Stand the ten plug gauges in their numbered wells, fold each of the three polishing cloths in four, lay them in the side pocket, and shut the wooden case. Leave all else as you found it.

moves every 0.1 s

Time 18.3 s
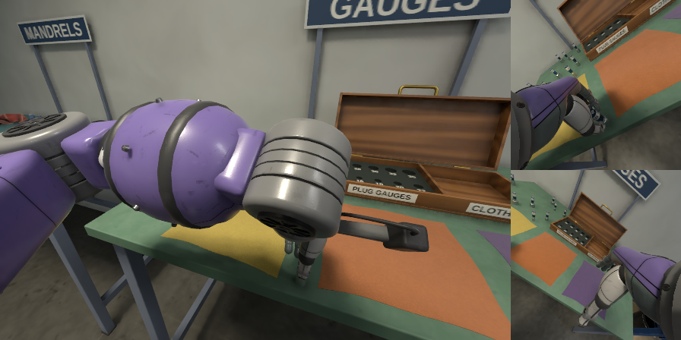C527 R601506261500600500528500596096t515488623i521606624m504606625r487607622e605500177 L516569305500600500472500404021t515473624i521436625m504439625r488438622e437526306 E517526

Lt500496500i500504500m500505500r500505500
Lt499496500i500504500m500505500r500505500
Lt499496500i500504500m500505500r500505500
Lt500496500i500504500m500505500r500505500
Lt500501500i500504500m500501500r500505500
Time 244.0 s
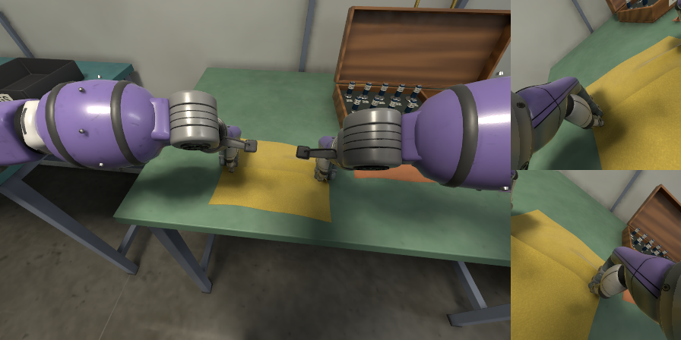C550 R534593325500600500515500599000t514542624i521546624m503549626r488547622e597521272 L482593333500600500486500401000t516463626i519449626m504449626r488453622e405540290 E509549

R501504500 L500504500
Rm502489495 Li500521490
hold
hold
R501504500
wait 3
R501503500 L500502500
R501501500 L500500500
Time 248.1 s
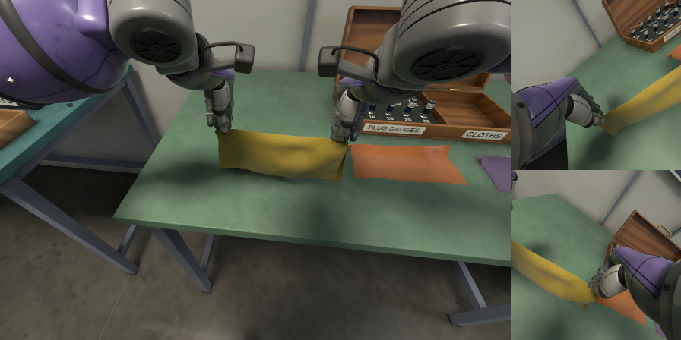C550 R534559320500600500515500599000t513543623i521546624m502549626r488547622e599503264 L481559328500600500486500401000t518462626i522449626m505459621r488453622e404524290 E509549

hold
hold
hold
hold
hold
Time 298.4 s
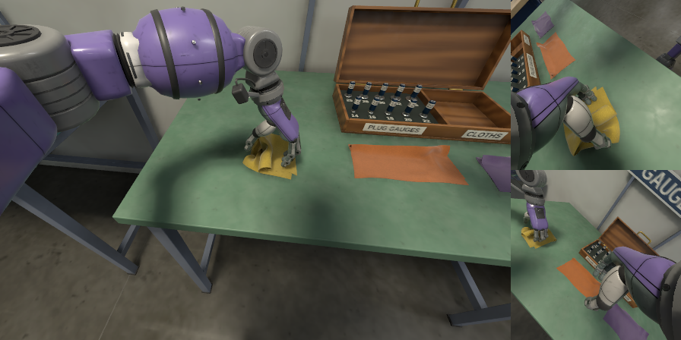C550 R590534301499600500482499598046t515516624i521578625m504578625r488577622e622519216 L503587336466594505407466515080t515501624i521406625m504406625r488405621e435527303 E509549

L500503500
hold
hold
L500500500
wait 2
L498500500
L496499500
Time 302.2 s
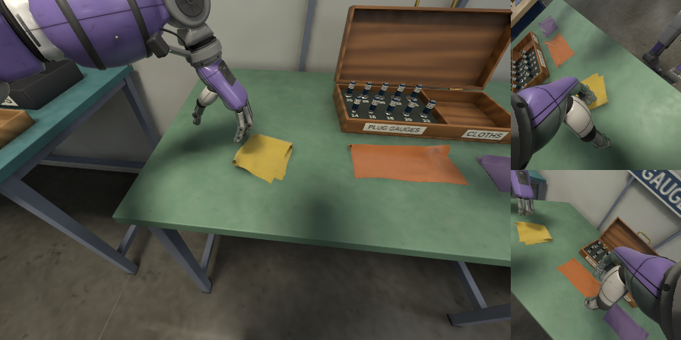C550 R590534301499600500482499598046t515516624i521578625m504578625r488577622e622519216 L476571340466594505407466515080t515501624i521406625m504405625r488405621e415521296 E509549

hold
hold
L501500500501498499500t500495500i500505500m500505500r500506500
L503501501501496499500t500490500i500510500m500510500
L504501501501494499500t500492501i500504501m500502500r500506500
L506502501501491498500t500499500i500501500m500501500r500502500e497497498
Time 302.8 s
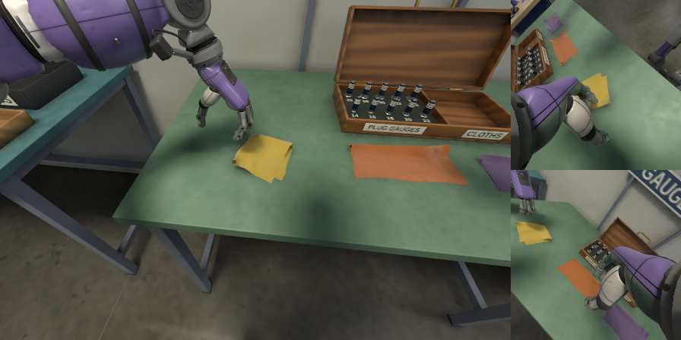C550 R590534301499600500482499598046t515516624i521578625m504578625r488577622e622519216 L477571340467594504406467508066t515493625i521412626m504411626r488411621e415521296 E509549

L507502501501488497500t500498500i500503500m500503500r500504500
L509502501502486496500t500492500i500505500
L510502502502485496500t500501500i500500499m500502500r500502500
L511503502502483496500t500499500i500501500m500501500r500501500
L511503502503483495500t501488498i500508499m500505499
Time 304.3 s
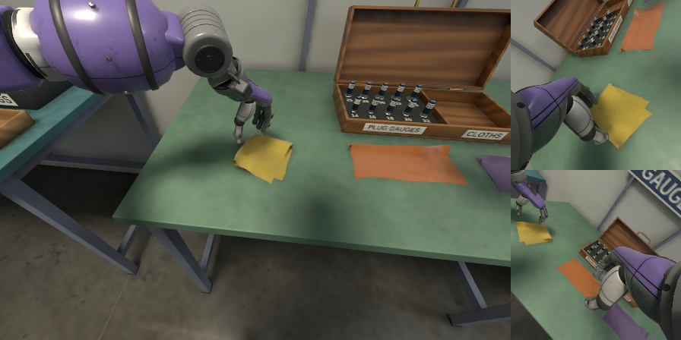C550 R590534301499600500482499598046t515516624i521578625m504578625r488577622e622519216 L494576342490599497434491426060t515491625i521416625m504416625r488415621e414520296 E509549

L510504501502483495500
L510505501503483496500
L509507501502483496500
L509507501502484496500
L508508501502487497500
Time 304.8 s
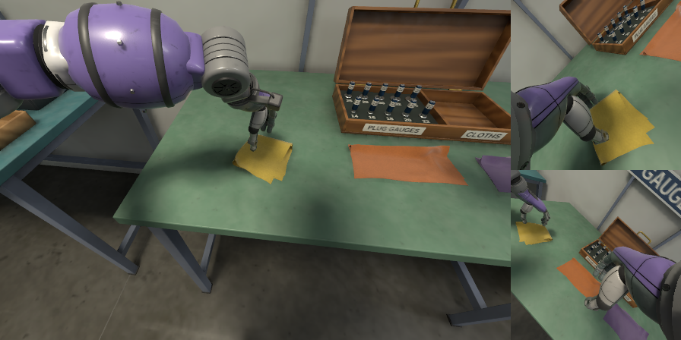C550 R590535301499600500482500598046t515516624i521578625m504578625r488577622e622519216 L500580343499600499459499409060t515491625i521416625m504416625r488415621e418522298 E509549

L507510500501492498500
L505510500
L503511501
L502512501e505502502
L501512500e502502501
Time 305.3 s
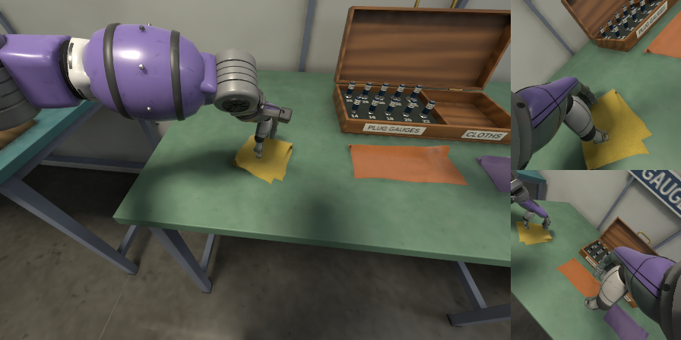C550 R590535301499600500482500598046t515516624i521578625m504578625r488577622e622519216 L502586344500600499463499407060t515491625i521416625m504416625r488415621e421524299 E509549

L501511500
L500510499
L500509500
L500507500
L500505500
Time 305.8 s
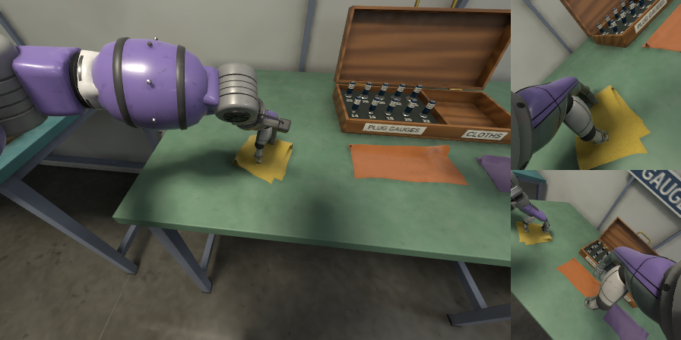C550 R590534301499600500482499598046t515516624i521578625m504578625r488577622e622519216 L502590343500600499463499407060t515491625i521416625m504416625r488415621e421527299 E509549

hold
L500501500
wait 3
L500501500
L500502500
L500504500
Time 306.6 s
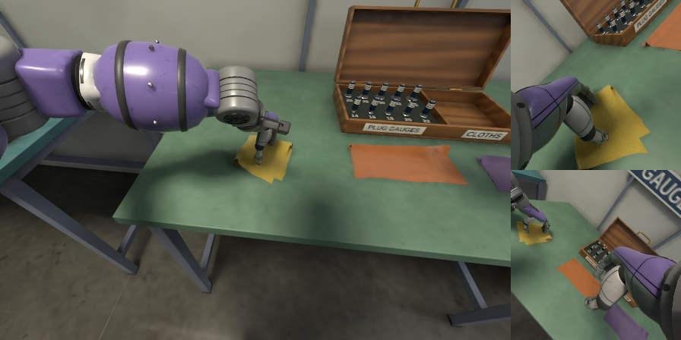C550 R590534301499600500482499598046t515516624i521578625m504578625r488577622e622519216 L502591343500600500463500407060t515491625i521416625m504416625r488415621e421527300 E509549

L500505500
L499504500
L499504500
L500504500
L500505500
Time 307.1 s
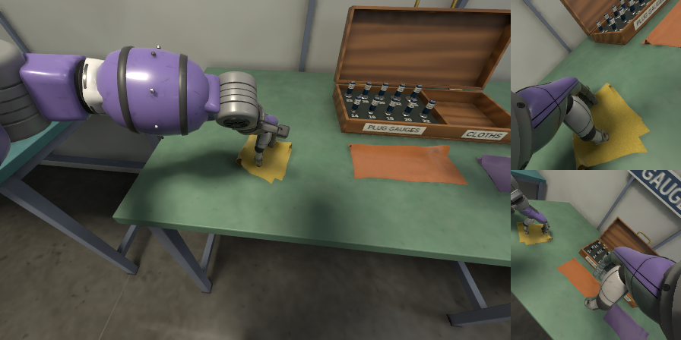C550 R590534301499600500482499598046t515516624i521578625m504578625r488577622e622519216 L502593344500600500463500407060t515491625i521416625m504416625r488415621e421529300 E509549

hold
hold
Lt500496500i500505500m500505500r500505500
hold
Li500505500m500505500r500505500
Lt500496500i500505500m500505500r500505500
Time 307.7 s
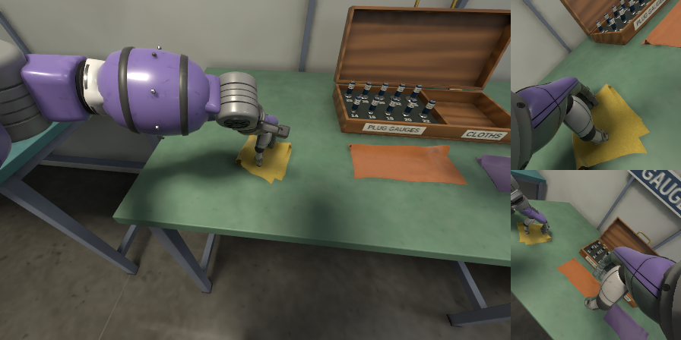C550 R590534301499600500482499598046t515516624i521578625m504578625r488577622e622519216 L502593344500600500463500407055t515490625i520420625m504420625r488420621e422529300 E509549

Lt500496500i500505500m500505500r500505500
Lt500495500i501505500m500505500r500505500
Li501505500m500505500r500505500
Lt500495500i500505500m500505500r500505500
Lt500495500i500505500m500505500r500505500
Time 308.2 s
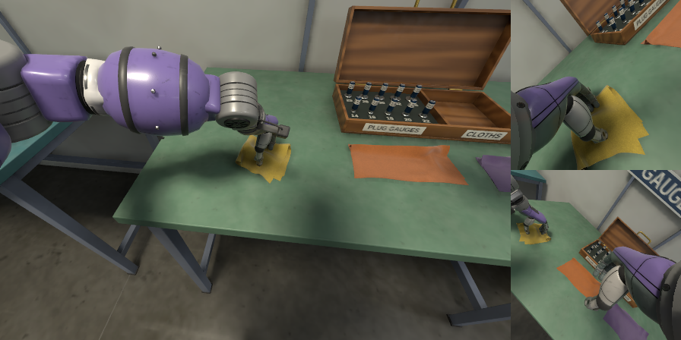C550 R590534301499600500482499598046t515516624i521578625m504578625r488577622e622519216 L502593344500600500463500407046t514488625i521426625m504428625r488428621e422529300 E509549

Lt500494500i500505500m500505500r500505500
Lt501494500i500505500m500505500r500505500
Lt501494500i500505500m500505500r500505500
Lt501493500i500505500m500505500r500505500
Li500506500m500505500r500505500
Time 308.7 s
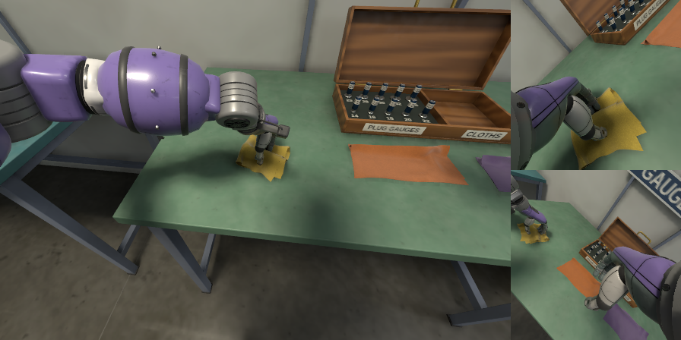C550 R590534301499600500482499598046t515516624i521578625m504578625r488577622e622519216 L502593344500600500463500407036t515484625i521432626m504435625r488436621e422529300 E509549

Lt500493500i500506500m500505500r500505500
Lt500493500i500506500m500505500r500505500
Lt500492500i500507500m500505500r500505500
Lt501491500i500507500m500505500r500505500
Lt501491499i500507499m500505500r500505500
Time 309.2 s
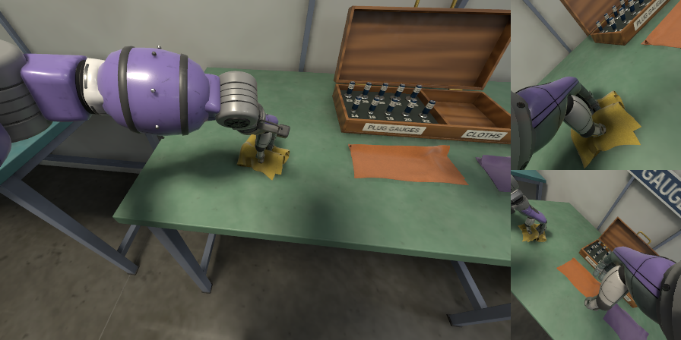C550 R590534301499600500482499598046t515516624i521578625m504578625r488577622e622519216 L502593344500600500463500407021t514477625i521440626m504442626r488443622e422529300 E509549

Lt501491499i500508499m500505500r500505500
L499504500t500491499i500507499m500506499r500505500
Lt500497500i500506500m500506500r500505500
Li500506500m500505500r500505500
Li500506499m500505500r500505500
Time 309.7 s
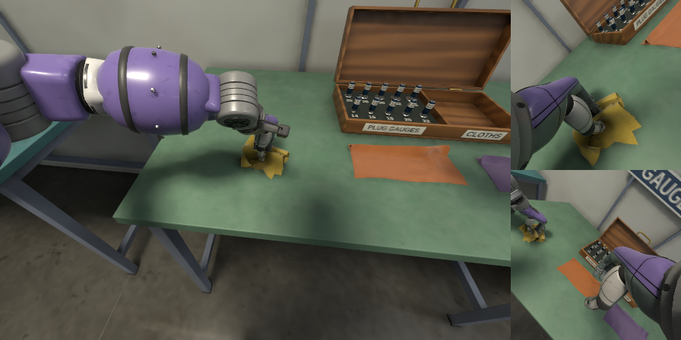C550 R590534301499600500482499598046t515516624i521578625m504578625r488577622e622519216 L502593344500600500463500407011t515474625i521448626m504449626r488450622e422529300 E509549

L499505500t501489498i499505498m500502499
Lt502476494i499510496m501505497
Lt503466488i498515493m501507496
Lt504466486i498518491m501508495
Lm501508496
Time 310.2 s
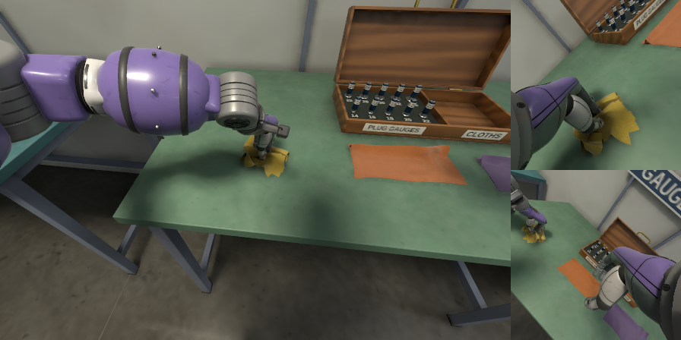C550 R590534301499600500482499598046t515516624i521578625m504578625r488577622e622519216 L502593344500600500463500407000t515466624i521451625m504452624r488453622e422529300 E509549

Lt503469487i497519491m501508496
Lm500509496
hold
Lt504468486i497520490m501510495
Lt504467486
L499504500
L499503500
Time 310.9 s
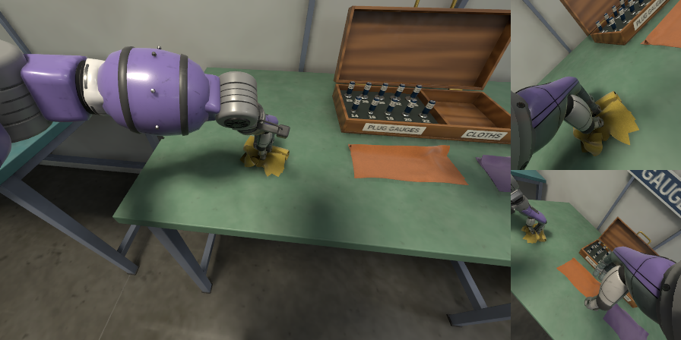C550 R590534301499600500482499598046t515516624i521578625m504578625r488577622e622519216 L502593344500600500463500407000t515466624i521451625m502453625r488453622e422529300 E509549

L499502500
L499499500
L499494500
L500489501
L501486500
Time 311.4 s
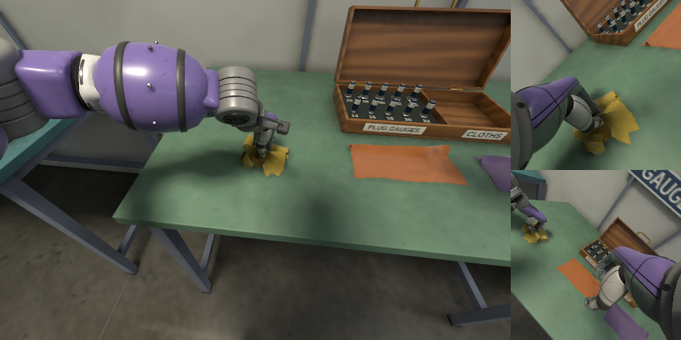C550 R590534301499600500482499598046t515516624i521578625m504578625r488577622e622519216 L502590343500600500463499407000t515466624i521451625m502452625r488453622e421527299 E509549

L501484500
L500482500
L500482499
L501482499500499500500
L501481499500498500500e503487500
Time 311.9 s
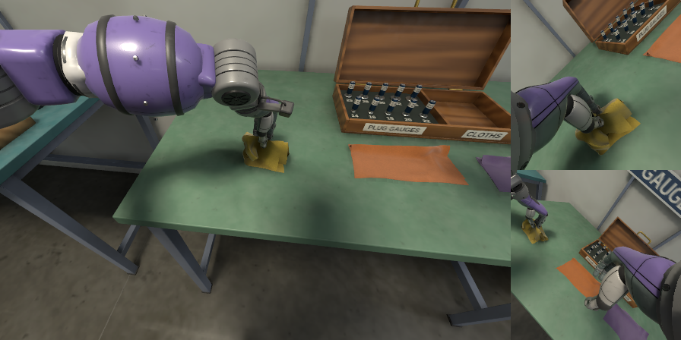C550 R590534301499600500482499598046t515516624i521578625m504578625r488577622e622519216 L502582343500600500463500407000t515466624i521451625m502452625r488453622e421523299 E509549

L501482498500498500500
L501482498500498500500
L501482498500497501500
L501482498500497501500
L501482498500498500500
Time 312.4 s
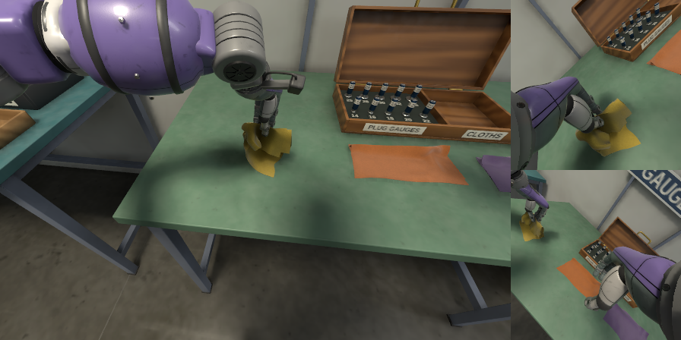C550 R590534301499600500482499598046t515516624i521578625m504578625r488577622e622519216 L503571342499600500468500405000t515466624i521451625m502452625r488453622e422518299 E509549

L501482498500498500500
L501482498500498500500
L501483498500498500500
L501485498500498500500
L501489499500498500500e502492499
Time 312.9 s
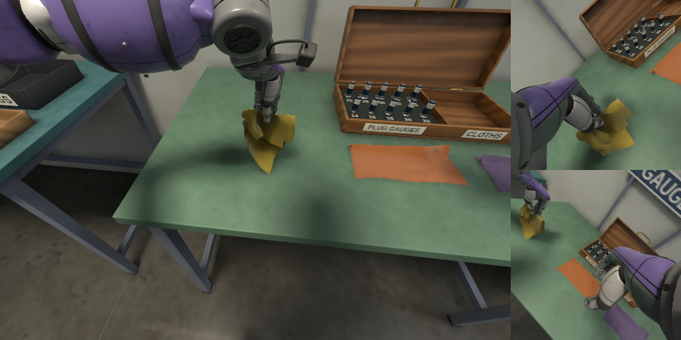C550 R590534301499600500482499598046t515516624i521578625m504578625r488577622e622519216 L503562341500600500471500404000t515466624i521451625m502452625r488453622e422513298 E509549

L501492499e503491499
L500494500e501494499
hold
L500500500
hold
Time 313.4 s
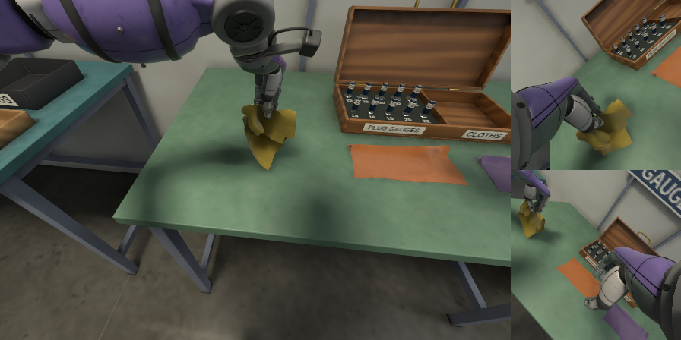C550 R590534301499600500482499598046t515516624i521578625m504578625r488577622e622519216 L503560341500600500472500404000t515466624i521451625m502452625r488453622e423511298 E509549

hold
hold
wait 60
L500498500500499500500
L501495499
L502492499500498500500
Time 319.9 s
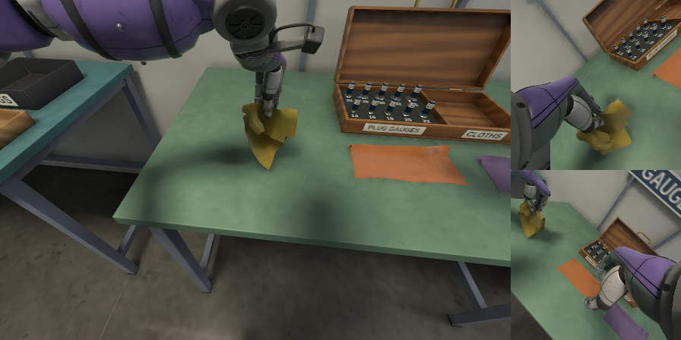C550 R590534301499600500482499598046t515516624i521578625m504578625r488577622e622519216 L504559341500600500473500404000t515466624i521451625m502452625r488453622e423511298 E509549

L503490499500497500500
L504488498500497500500
L505486498500497500500
L506485497500496500500
L508484497500496500500
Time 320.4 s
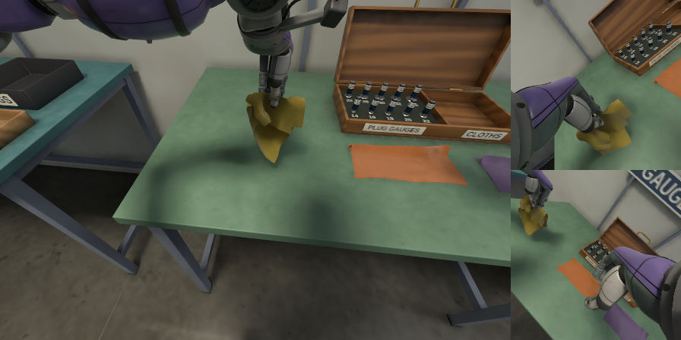C550 R590534301499600500482500598046t515516624i521578625m504578625r488577622e622519216 L506551340500600500479500402000t515466624i521451625m502452625r488453622e426507298 E509549

L509484497501496500500
L510486497500496500500
L510488497500496500500
L509490497500497500500
L507492498500498500500
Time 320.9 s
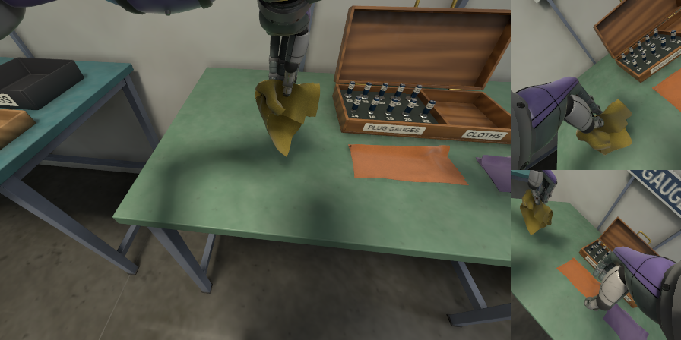C550 R590534301499600500482500598046t515516624i521578625m504578625r488577622e622519216 L511545338500600500485500401000t515466624i521451625m502452625r488453622e433503299 E509549

L505494499500498500500
hold
L501499500
hold
hold
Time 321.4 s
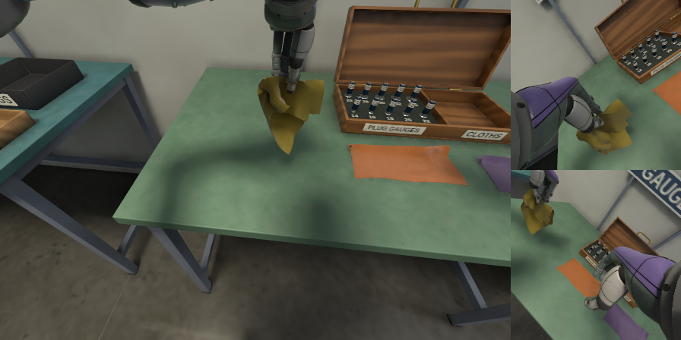C550 R590534301499600500482499598046t515516624i521578625m504578625r488577622e622519216 L512544338500600500487500401000t515466624i521451625m502452625r488453622e434502299 E509549

hold
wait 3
B501498500
B501496500
L501500500 B502493500
B503491500
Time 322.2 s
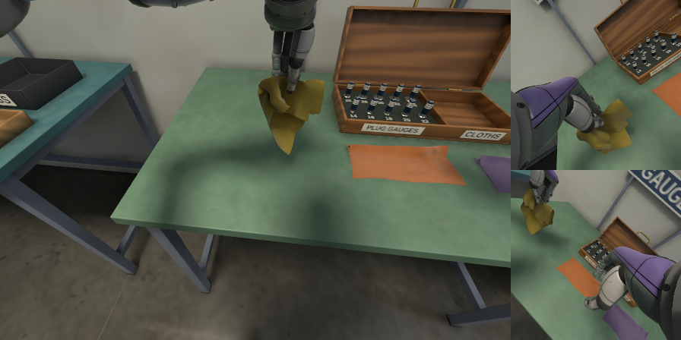C550 R590534301499600500482499598046t515516624i521578625m504578625r488577622e623519216 L512544338500600500487500401000t515466624i521451625m502452625r488453622e435502299 E509549

B504488501
B504486501
B505484501
B505482500
B506480501
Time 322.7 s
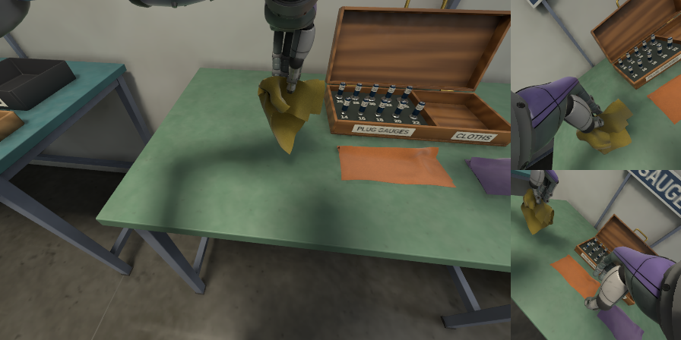C550 R590534301499600500482499598046t515516624i521578625m504578625r488577622e623519216 L512544338500600500487500401000t515466624i521451625m502452625r488453622e435502299 E509549

B507478501
B508476501
B508473501
B508471501
B509470501
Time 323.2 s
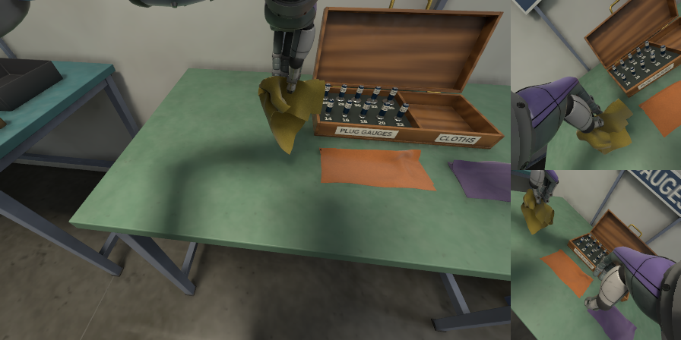C550 R590534301499600500482500598046t515516624i521578625m504578625r488577622e623519216 L512544338500600500487500401000t515466624i521451625m502452625r488453622e435502299 E509549

B510469501
B511467501
B511465501
B511464501
B511462502
